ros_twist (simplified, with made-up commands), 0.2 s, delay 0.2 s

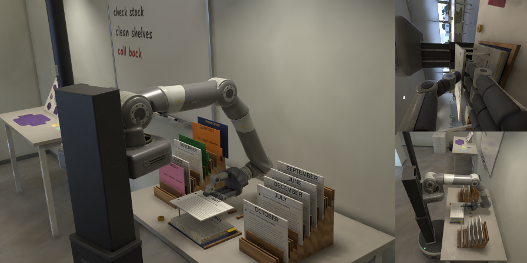R 369 -48 104, -95 23 -19, 19 -4 -98, 0, tips 0 -11 175, 30 11 189, 0 10 189, -30 11 189. Base. Camera -889 -1152 861, 71 64 -28, 66 -75 -6

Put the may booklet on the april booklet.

twist: {linear: {x: 0.000, y: 0.000, z: 0.000}, angular: {x: 0.00, y: 0.00, z: 0.00}}
gripper: {position: 0.001}
thumb: {thumb_x: 0.000, thumb_y: 0.000, thumb_z: 0.000}
index: {index_x: 0.000, index_y: 0.000, index_z: 0.000}
middle: {middle_x: 0.000, middle_y: 0.000, middle_z: 0.000}
ring: {ring_x: 0.000, ring_y: 0.000, ring_z: 0.000}
cmd_vel: {linear: {x: 0.000, y: 0.000}, angular: {z: 0.00}}
